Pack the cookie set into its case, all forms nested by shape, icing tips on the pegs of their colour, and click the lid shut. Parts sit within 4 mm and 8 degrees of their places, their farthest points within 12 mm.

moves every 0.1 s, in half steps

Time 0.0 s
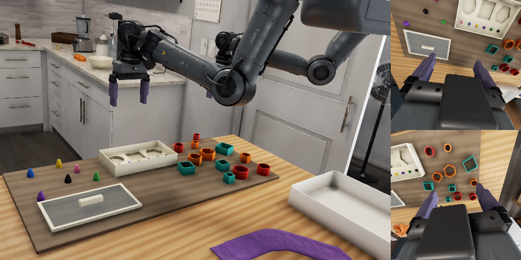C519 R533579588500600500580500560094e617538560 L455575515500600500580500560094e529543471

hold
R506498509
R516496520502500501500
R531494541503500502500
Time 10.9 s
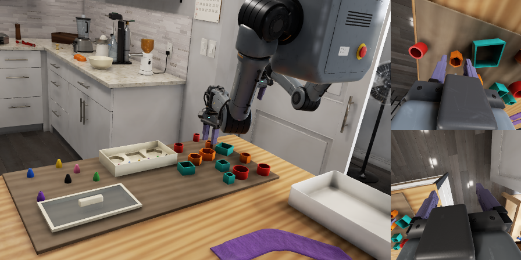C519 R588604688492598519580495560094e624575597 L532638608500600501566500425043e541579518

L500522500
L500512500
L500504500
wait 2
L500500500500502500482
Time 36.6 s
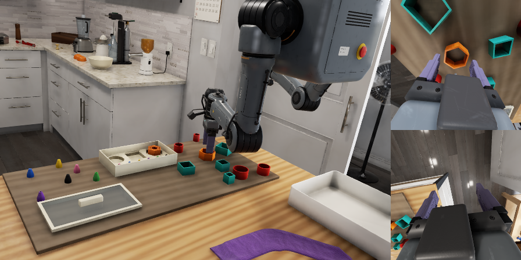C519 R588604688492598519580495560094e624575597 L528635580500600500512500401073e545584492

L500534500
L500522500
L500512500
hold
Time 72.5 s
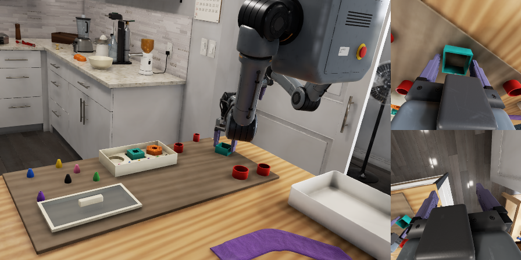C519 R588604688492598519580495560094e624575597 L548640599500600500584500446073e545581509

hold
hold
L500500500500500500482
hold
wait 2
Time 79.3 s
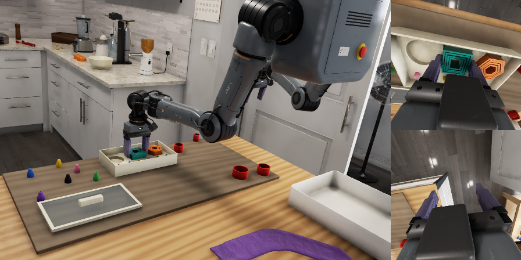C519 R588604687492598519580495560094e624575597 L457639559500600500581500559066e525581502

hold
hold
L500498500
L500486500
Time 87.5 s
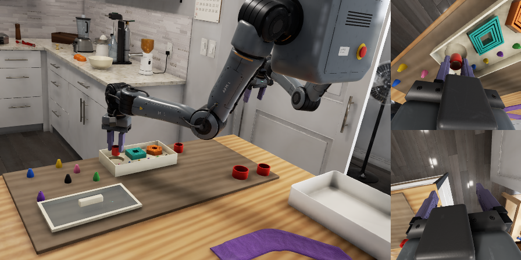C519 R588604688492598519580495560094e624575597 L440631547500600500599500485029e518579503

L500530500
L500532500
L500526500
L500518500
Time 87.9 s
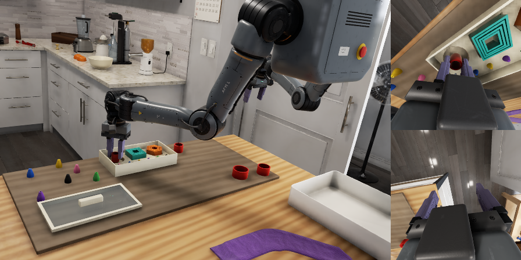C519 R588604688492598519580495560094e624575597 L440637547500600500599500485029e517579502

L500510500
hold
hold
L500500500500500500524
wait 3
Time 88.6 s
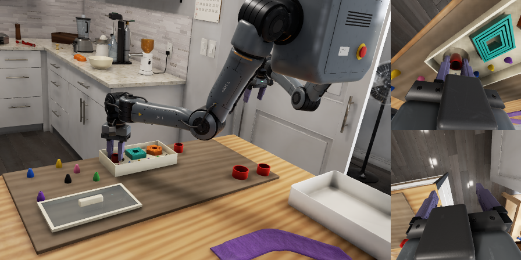C519 R588604688492598519580495560094e624575597 L440639547500600500599500485029e517579502

hold
hold
hold
L500496500
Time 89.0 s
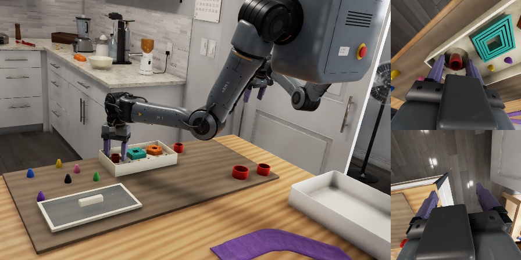C519 R588604688492598519580495560094e624575597 L440639547500600500599500485053e517579502

L500490500
L500472500
L504454505
L529450525
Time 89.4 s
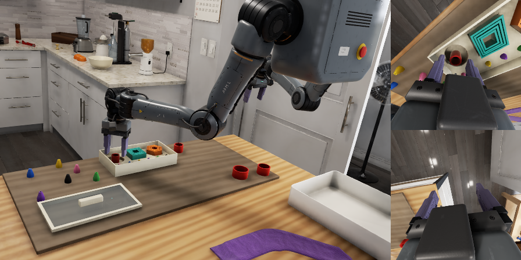C519 R588604688492598519580495560094e624575597 L440633547500600500599500485053e518579503

L557458545
L575478557
L579492559
L582500561
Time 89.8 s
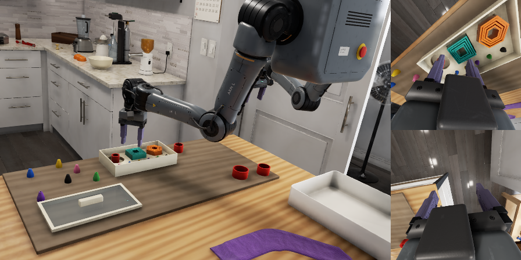C519 R588604688492598519580495560094e624575597 L455627558500600500599500485053e527581505

L581500563
L583502564
L581502563
L581500563
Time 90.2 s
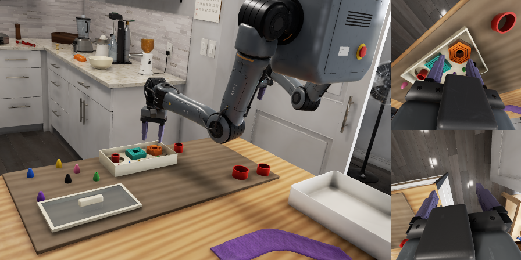C519 R588604688492598519580495560094e624575597 L473627572500600500599500485053e533582505

L581500563
L581502563
L578506560
L562514548
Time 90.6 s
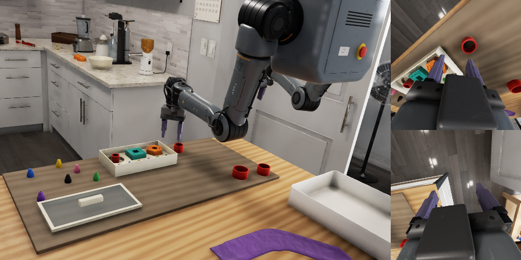C519 R588604688492598519580495560094e624575597 L491627586500600500599500485053e535581508

L544522535
L523524517
L507520504
L500512500
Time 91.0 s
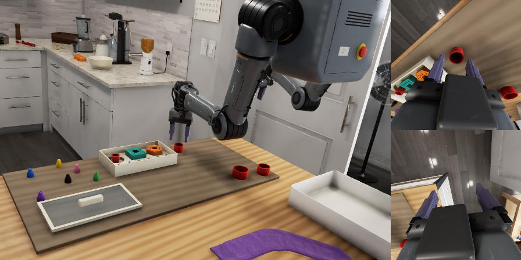C519 R588604688492598519580495560094e624575597 L497632591500600500599500485053e535581509

hold
hold
hold
L501518498
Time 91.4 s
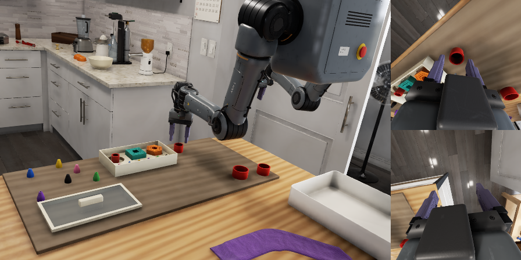C519 R588604688492598519580495560094e624575597 L497633591500600500599500485053e535581509

L503536499
L504536498
L500524500
L498512499
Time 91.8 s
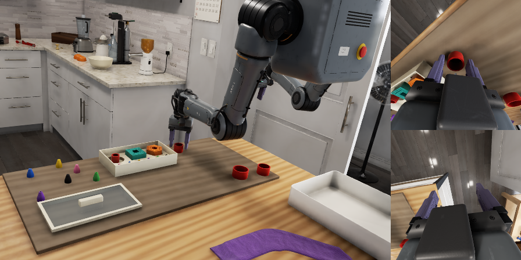C519 R588604688492598519580495560094e624575597 L498640591500600500599500485053e534581508

hold
hold
hold
L500500500500502500481
hold
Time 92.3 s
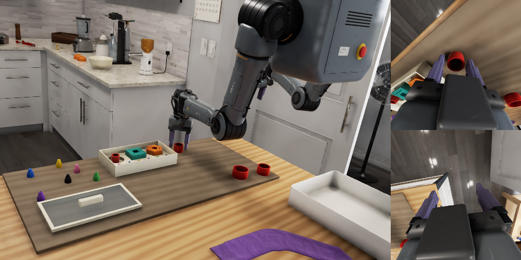C519 R588604688492598519580495560094e624575597 L498640590500600500599500484053e534581508

hold
hold
hold
hold
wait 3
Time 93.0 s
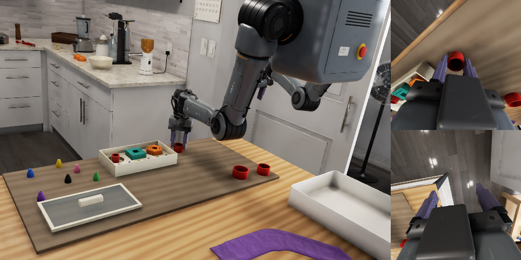C519 R588604688492598519580495560094e624575597 L498640590500600500599500484040e534581508

hold
L500498500
L500496500500500500494
L500486500
L500472500
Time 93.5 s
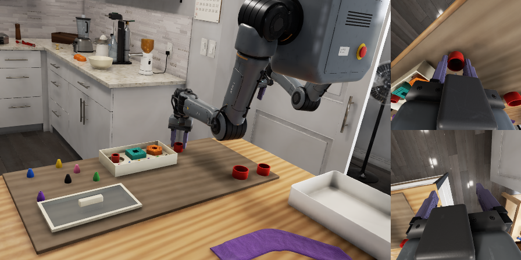C519 R588604688492598519580495560094e624575597 L498638590500600500599500484040e535581508

L500458500
L500444500
L486438489
L458444469
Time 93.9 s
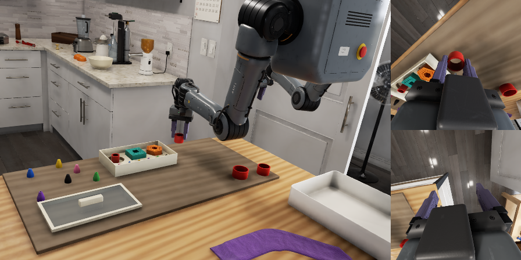C519 R588604688492598519580495560094e624575597 L497627590500600501599500484040e536581509

L435462450
L421482441
L418496439
L416500438499498502500
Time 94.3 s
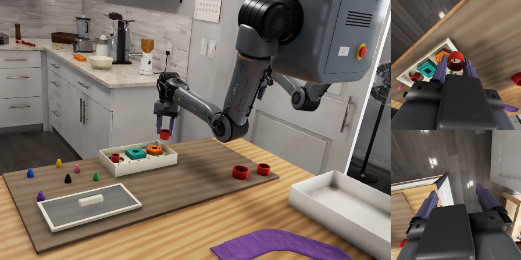C519 R588604688492598519580495560094e624575597 L480622577500600500599500484040e535581507

L417500436
L417500436
L416500438
L416498438
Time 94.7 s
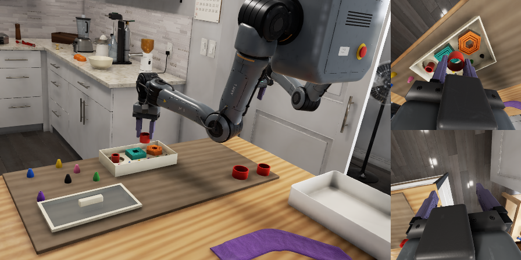C519 R588604688492598519580495560094e624575597 L462622563500600500599500485040e530581506

L418500439
L419504437
L426508444
L444518458
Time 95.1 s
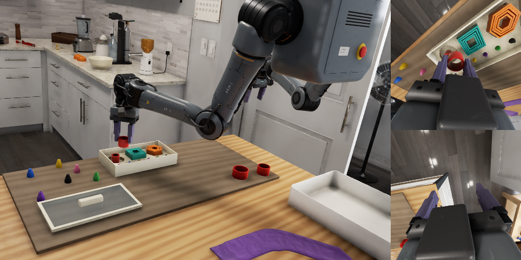C519 R588604688491598519580495560094e624575597 L444623550500600500599500485040e521579506

L467522474
L487520487
L498516499
L502514501
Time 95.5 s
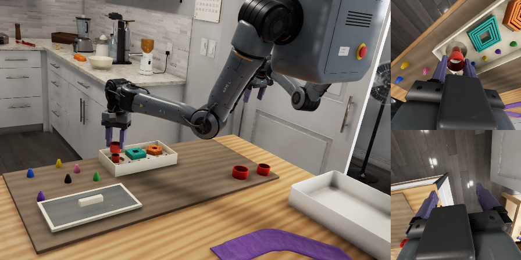C519 R588604688492598519580495560094e624575597 L440627547500600500599500485040e518579504

L500508500
hold
hold
hold
L502506501
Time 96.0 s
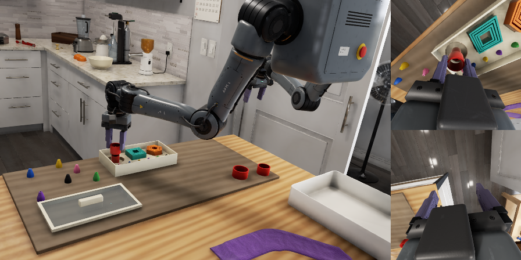C519 R588604688492598519580495560094e624575597 L440628547500600500599500485040e518579504

L500512500
L501520498
L501526498
L502532501
